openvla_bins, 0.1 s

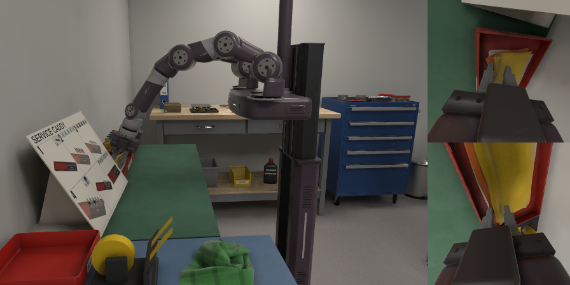R -403 46 1526, -38 91 17, -92 -35 -18, 24. L -382 85 1345, -39 91 17, -92 -36 -17, 24. Base. Camera 431, 1 -97 -22

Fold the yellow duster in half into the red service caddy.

130 124 127 128 128 128 66 129 125 127 128 128 128 65 128 128 128
